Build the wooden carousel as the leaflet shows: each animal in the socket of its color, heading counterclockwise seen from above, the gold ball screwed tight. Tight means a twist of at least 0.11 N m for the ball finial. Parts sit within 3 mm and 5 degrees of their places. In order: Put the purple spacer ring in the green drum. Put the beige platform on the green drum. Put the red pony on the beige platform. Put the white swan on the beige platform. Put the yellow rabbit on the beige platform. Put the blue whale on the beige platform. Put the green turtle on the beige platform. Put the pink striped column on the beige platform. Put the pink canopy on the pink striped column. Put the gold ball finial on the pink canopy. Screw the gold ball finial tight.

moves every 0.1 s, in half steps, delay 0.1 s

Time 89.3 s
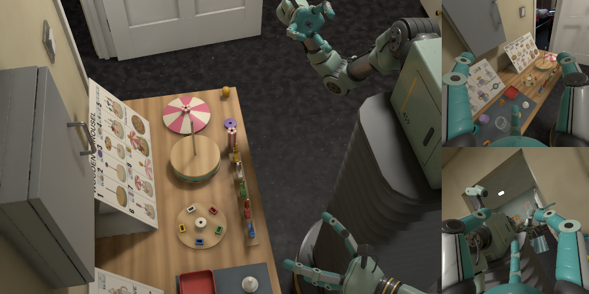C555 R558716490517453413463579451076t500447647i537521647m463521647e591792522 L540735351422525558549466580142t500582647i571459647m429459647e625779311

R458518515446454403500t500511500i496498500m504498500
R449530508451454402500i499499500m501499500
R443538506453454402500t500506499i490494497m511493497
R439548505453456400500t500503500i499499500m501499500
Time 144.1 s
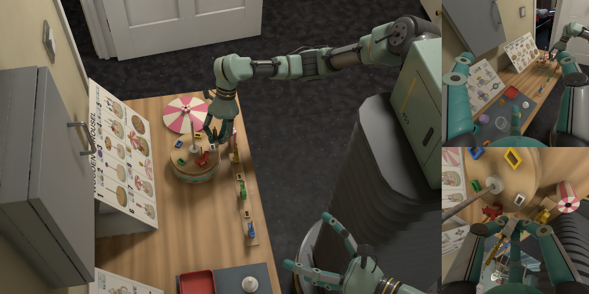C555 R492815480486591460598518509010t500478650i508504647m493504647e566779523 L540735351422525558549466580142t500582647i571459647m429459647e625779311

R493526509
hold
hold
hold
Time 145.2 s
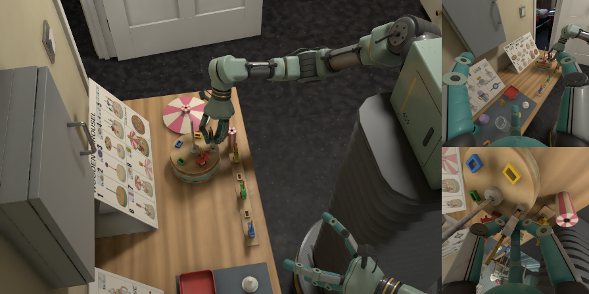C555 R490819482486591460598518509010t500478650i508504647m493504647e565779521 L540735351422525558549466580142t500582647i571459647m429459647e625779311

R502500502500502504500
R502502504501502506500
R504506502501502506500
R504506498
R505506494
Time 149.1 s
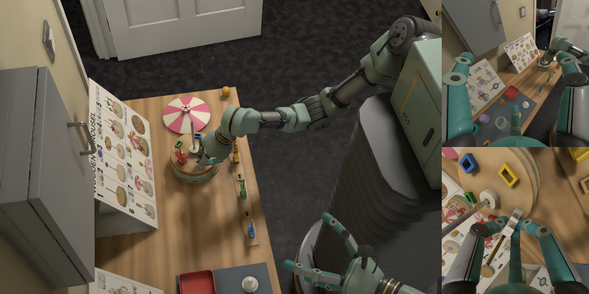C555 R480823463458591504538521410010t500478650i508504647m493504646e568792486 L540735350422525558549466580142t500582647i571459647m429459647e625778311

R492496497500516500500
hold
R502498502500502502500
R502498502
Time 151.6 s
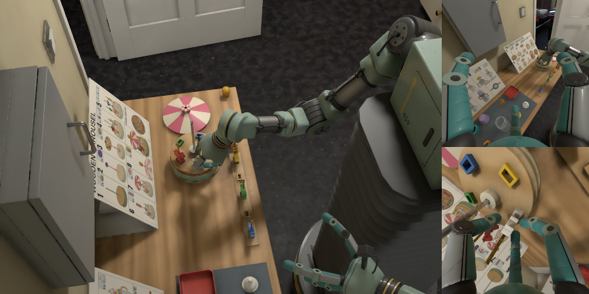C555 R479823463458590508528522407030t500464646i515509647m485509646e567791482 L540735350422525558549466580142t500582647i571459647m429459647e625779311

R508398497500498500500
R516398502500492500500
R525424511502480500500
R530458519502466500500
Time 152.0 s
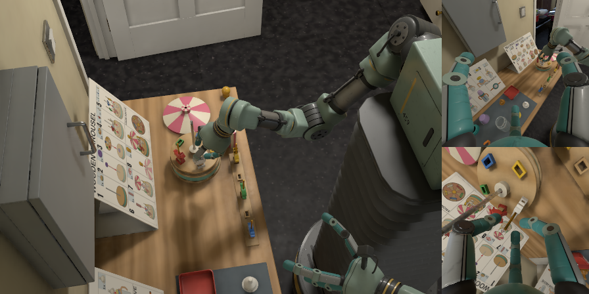C555 R480807462458590507531522407031t500464646i515509647m485509646e564789476 L540735350422525558549466580142t500582647i571459647m429459647e625778311

R538488524502456500500e523516531
R541502529502452500500
R543506529504452502500
R543508529504452502500
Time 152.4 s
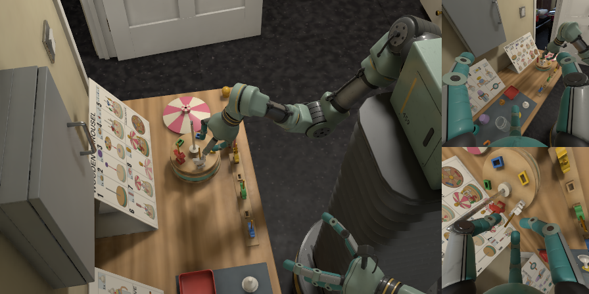C555 R486805466457590498553523418031t500464646i515509647m485509646e567791479 L540735351422525558549466580142t500582647i571459647m429459647e625778311

R543508527502454502500
R543508527502452500500
R543508527502452500500
R539508527502452500500e526506559
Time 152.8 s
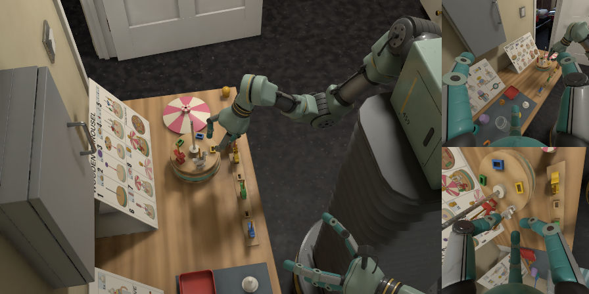C555 R494806470458590487573526437031t500464646i515509647m485509646e573794490 L540735350422525558549466580142t500582647i571459647m429459647e625778311

R538508524502452502500e524502555
R536508522502452502500e521500551
R532506522502452502500e519496550
R532508522502454500500e517494548
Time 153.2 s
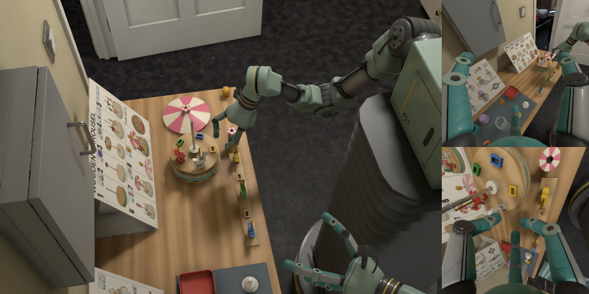C555 R500808473462590477588527461031t500464646i515509647m485509646e578795500 L540735351422525558549466580142t500582647i571459647m429459647e625779311

R538516524502454500500e525496547
R545524527500454502500e535502544
R543532527500454502500e537504532
R532534522500456502500
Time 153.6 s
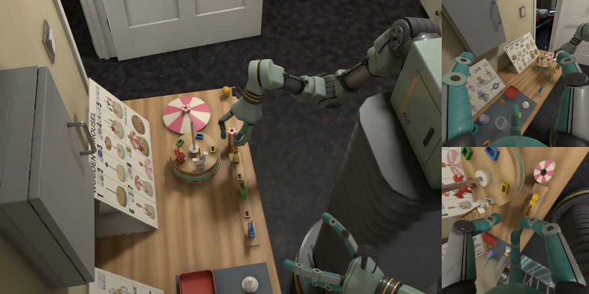C555 R507812477469590468595528487031t500464646i515509647m485509646e583794509 L540735351422525558549466580142t500582647i571459647m429459647e625778311

R517524512500470502500
R508512505500484502500
hold
hold
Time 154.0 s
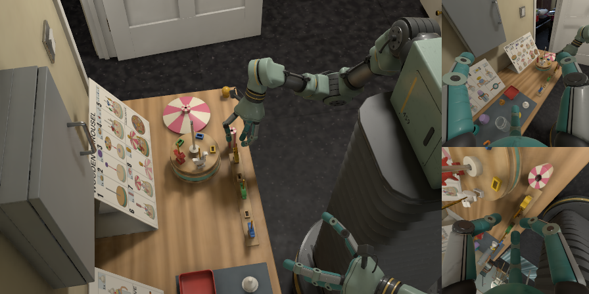C555 R510816479474589463596529504031t500464646i515509647m485509646e587795512 L540735351422525558549466580142t500582647i571459647m429459647e625778311

hold
R502528500
R502558500e518520464
R502578500500500498500e525524455
R502576500e521520458
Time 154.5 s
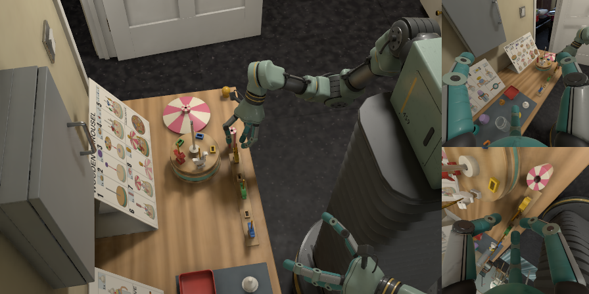C555 R510820479474589463596529504031t500464646i515509647m485509646e589796509 L540735351422525558549466580142t500582647i571459647m429459647e625778311

R500562500
R500552500
R498542500
R498534500
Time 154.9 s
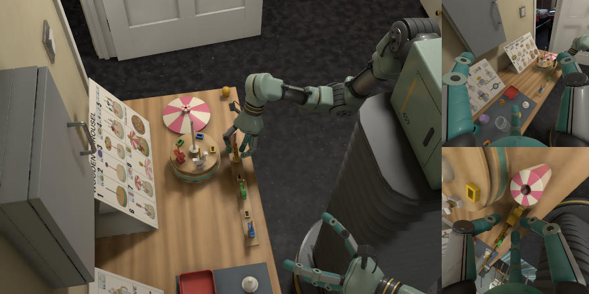C555 R510832479475590463596528504031t500464646i515509647m485509646e592799504 L540735351422525558549466580142t500582647i571459647m429459647e625778311

R500522502
R500510502
hold
hold
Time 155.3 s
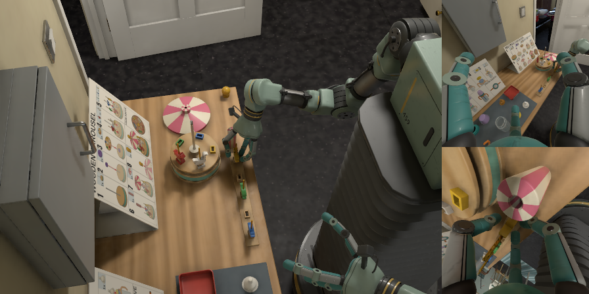C555 R509837479475590463596529504031t500464646i515509647m485509646e593800503 L540735351422525558549466580142t500582647i571459647m429459647e625778311

hold
hold
R502496500
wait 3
Rt500507500i496498500m504498500
Rt500505501
Rt500506501
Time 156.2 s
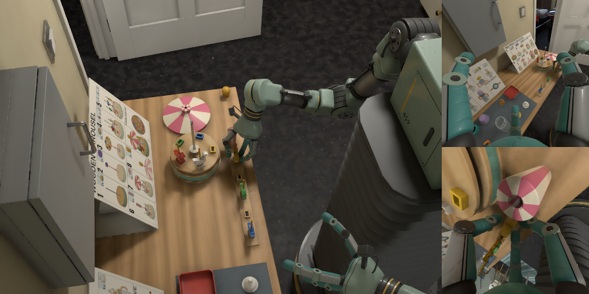C555 R509837479475590463596529504026t500468647i513508647m487508646e593800503 L540735351422525558549466580142t500582647i571459647m429459647e625778311

Rt500506501i496498500m504498500
Rt500506501i496498500m503498500
Rt500506501i496498500m503498500
Rt500508500m502498500
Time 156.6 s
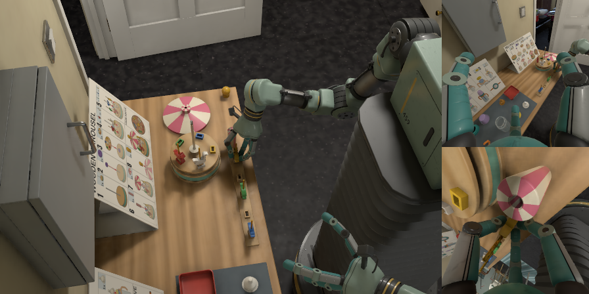C555 R509837479475590463596529504015t500475648i509505647m491505646e593800503 L540735351422525558549466580142t500582647i571459647m429459647e625778311

Rt500509499
Rt500509498i498497499m502498500
Rt500509498i498495499m504496500
Rt500509498i497494498m503495499
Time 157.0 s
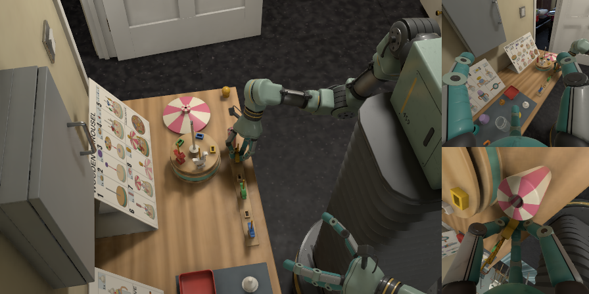C555 R509837479475590463596529504011t500479649i508506647m492506647e593800503 L540735351422525558549466580142t500582647i571459647m429459647e625778311

Ri497492497m503493498
Rt500509497i497491496m502492497
R500496500i497491496m501492497
R500478500e492498497
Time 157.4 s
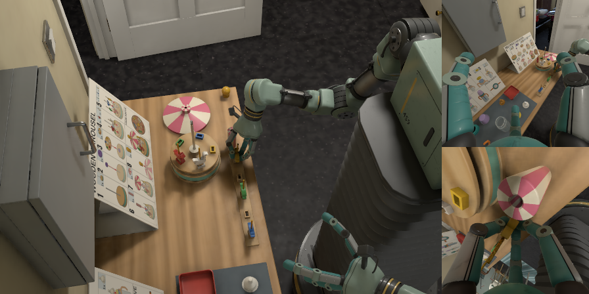C555 R509837479475590463596529504010t500479650i507505647m492505648e593800503 L540735351422525558549466580142t500582647i571459647m429459647e625778311

R498456500e484494502
R486438502498502498500e465488508
R469432505498502496500e444478514
R447428506497504492500e416464517
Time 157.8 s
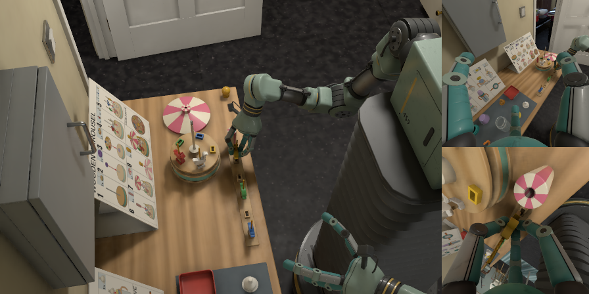C555 R508830479475590463596528503010t500479650i507504647m492505648e591799503 L540735351422525558549466580142t500582647i571459647m429459647e625778311

R429422506497506488500e396450517
R419424507498508486500e386442511
R421434507497506488500e395442504
R443472506497504492500
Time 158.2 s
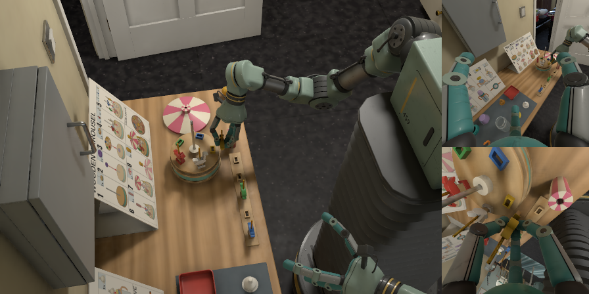C555 R496818479480591463598521500010t500479650i507504647m492505648e575792506 L540735351422525558549466580142t500582647i571459647m429459647e625778311

R470508503498502496500
R492524501
hold
hold
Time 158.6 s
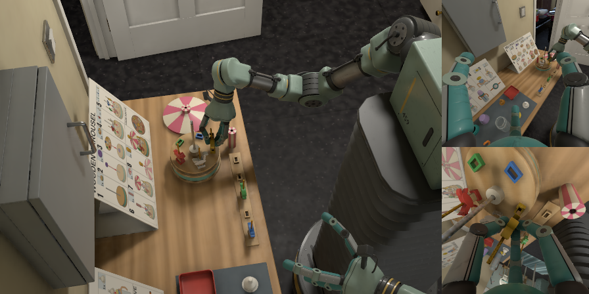C555 R490818480482591462598518498010t500479650i507504647m492505648e567787505 L540735351422525558549466580142t500582647i571459647m429459647e625779311

hold
hold
R502502504502500504500
R504504504503500506500
R504506502503500506500
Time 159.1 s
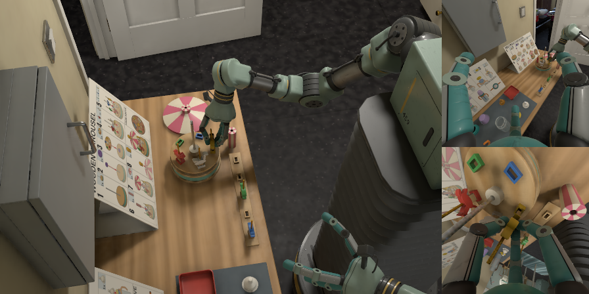C555 R490818480482591462598519498010t500479650i507504647m492505648e567788505 L540735351422525558549466580142t500582647i571459647m429459647e625779311

R504504498
R502504496
R502504496
R502506496
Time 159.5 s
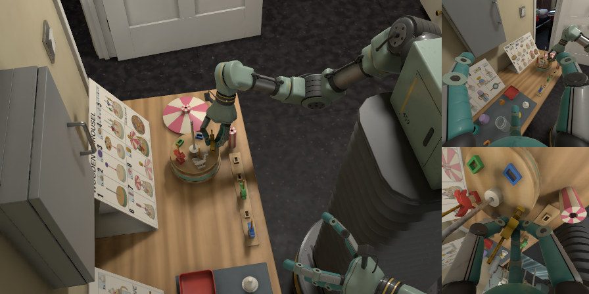C555 R490820480479591464598522498010t500479650i507504647m492505648e569789504 L540735351422525558549466580142t500582647i571459647m429459647e625779311

R502506498
R502502500
hold
hold
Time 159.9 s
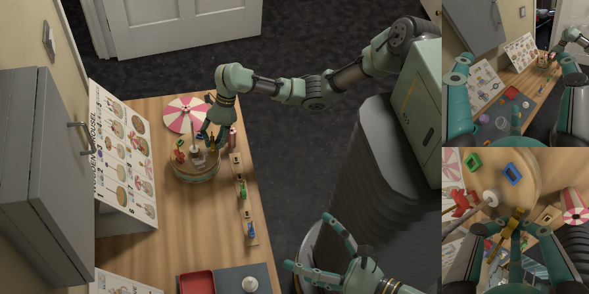C555 R490821479479591464598522498010t500479650i507504647m492505648e569789504 L540735351422525558549466580142t500582647i571459647m429459647e625779311

R502500502
R502504502
R502506502
R502504500
R503502494498508502500
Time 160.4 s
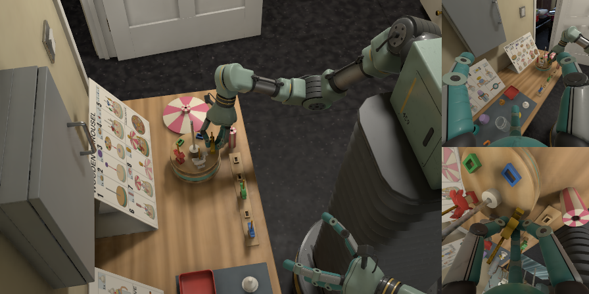C555 R490822480479591464598522498010t500479650i507504647m492505648e569789504 L540735351422525558549466580142t500582647i571459647m429459647e625779311

R503500490498516502500e508510479
R502498482500528500500
R501496476500538500500
R499496472500544500500
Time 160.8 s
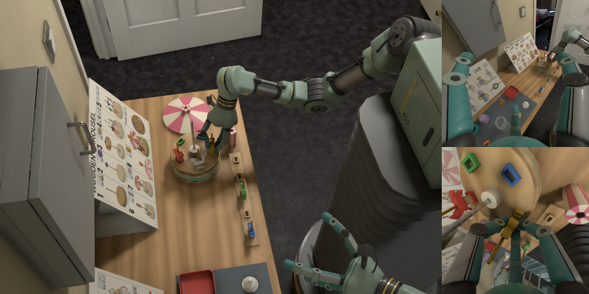C555 R490822478476591465597522491010t500479650i507504647m492505648e571791501 L540735351422525558549466580142t500582647i571459647m429459647e625778311

R497498472500546500500
R495498473500546500500
R495498473500546500500e508512447
R493498473500546500500e506510442
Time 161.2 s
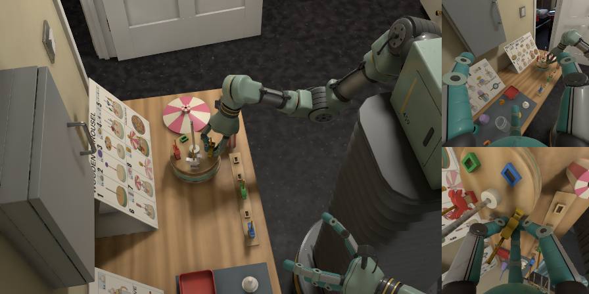C555 R489822474468591473591522465010t500479650i507504647m492505648e574794494 L540735351422525558549466580142t500582647i571459647m429459647e625778311

R491496475500546500500e502506442
R487496476500546500500e498502445
R485498476500546502500
R484498478500546502500
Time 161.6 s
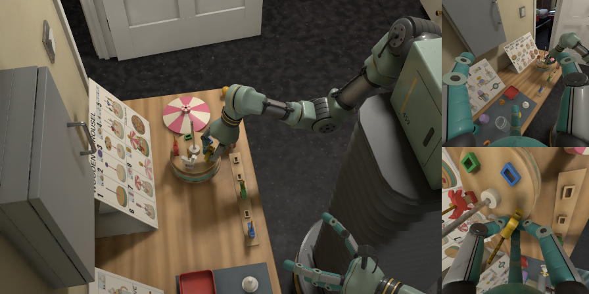C555 R487822469462591482578522441010t500479650i507504647m492505648e575795485 L540735351422525558549466580142t500582647i571459647m429459647e625778311

R484498480500546500500
R482496482500546500500
R480496482500546500500
R480498484500546500500
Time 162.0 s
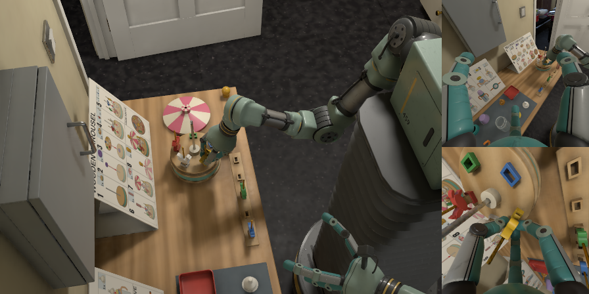C555 R484822466458591494559521422010t500479650i507504647m492505648e573794476 L540735350422525558549466580142t500582647i571459647m429459647e625778311

R479498486500546500500
R481498490500538500500
R485498492502530502500
hold
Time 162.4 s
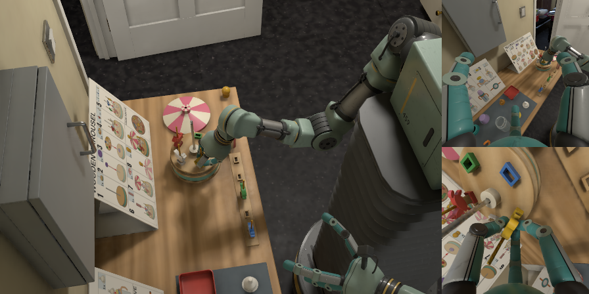C555 R480822463458591505536521409010t500479650i507504647m492505648e570792468 L540735350422525558549466580142t500582647i571459647m429459647e625778311

R498496500500508500500
hold
hold
hold
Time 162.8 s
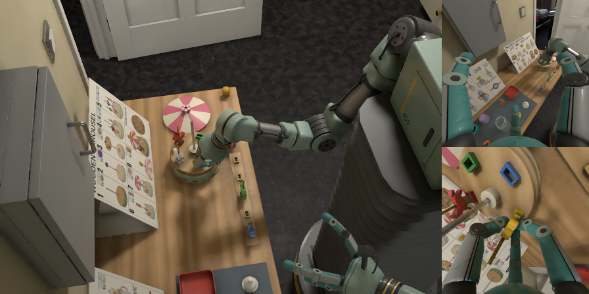C555 R478822463459591508529522407010t500479650i507504647m492504647e569791466 L540735351422525558549466580142t500582647i571459647m429459647e625778311

hold
hold
R502498502
R502500504
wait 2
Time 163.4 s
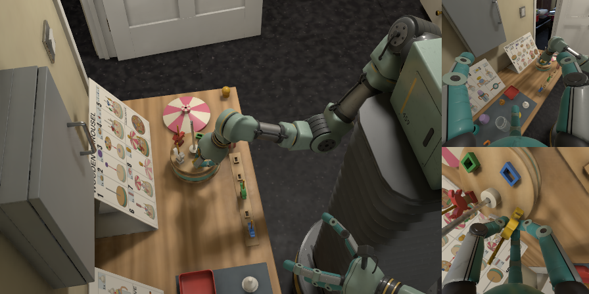C555 R478822463459591508529522407010t500479650i507504647m492504647e569791466 L540735350422525558549466580142t500582647i571459647m429459647e625778311

hold
Rt500496499i504502500m496502500
hold
Rt500496499
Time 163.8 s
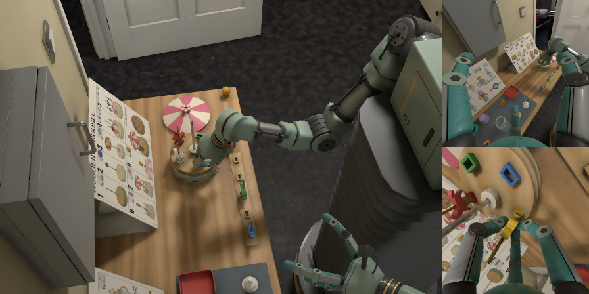C555 R478823463459591508529522407013t500477649i508505646m491505647e569791467 L540735350422525558549466580142t500582647i571459647m429459647e625779311

Rt500496499i504502500m496503501
Rt500495498i504502500m497502500
Rt500495498i504502500
Rt500494499
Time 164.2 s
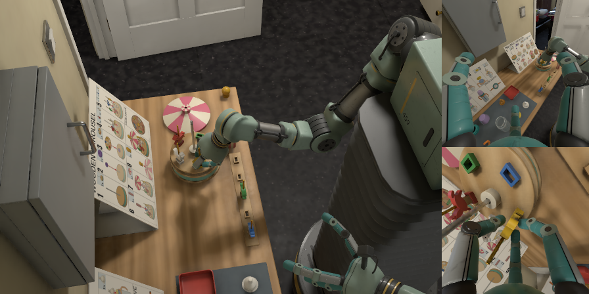C555 R478823463459591508529522407023t500471647i513507646m487508648e569791467 L540735350422525558549466580142t500582647i571459647m429459647e625778311

Rt500493500m499501499
Rt500495500
Rt500498500
Rm499500500
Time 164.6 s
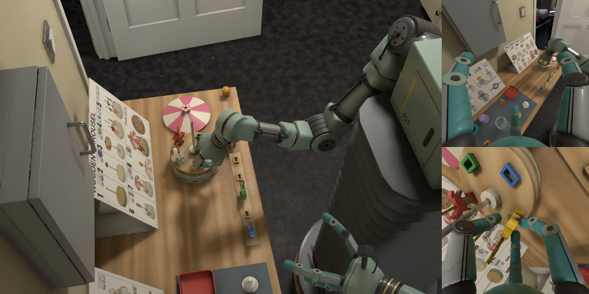C555 R478823463459591508529522407030t500464647i515508647m485508647e569791467 L540735350422525558549466580142t500582647i571459647m429459647e625778311

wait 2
R504474498
R504450496
R505424494
R502416496
R502416498
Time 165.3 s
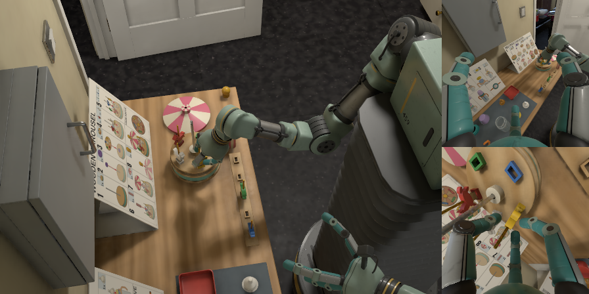C555 R479816462459591508529522407030t500464647i515508647m485508647e568790463 L540735351422525558549466580142t500582647i571459647m429459647e625778311

R502424498500502500500
R498440496504504504500
R493454489507506509500
R485460476512508515500
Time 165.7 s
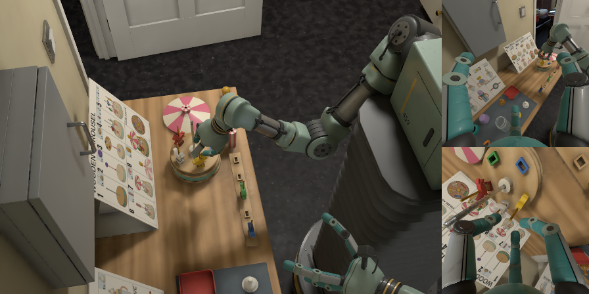C555 R479803461458590509528522407030t500464647i515508647m485508647e564785457 L540735350422525558549466580142t500582647i571459647m429459647e625778311

R478460461518508522500
R473460451521502528500
R472464447525496533500
R470472446524484535500
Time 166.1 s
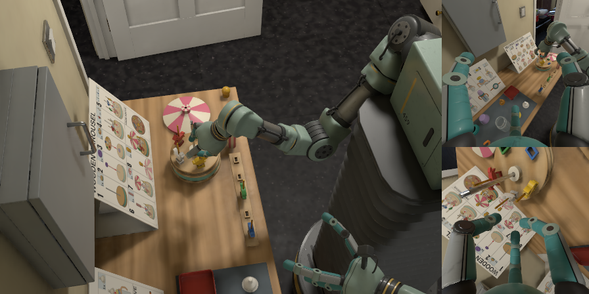C555 R475796456449584519521534408030t500464647i515508647m485508647e564784455 L540735351422525558549466580142t500582647i571459647m429459647e625778311

R472482447528472533500
R474494447531458532500
R478504445535446530500
R484516446540434525500
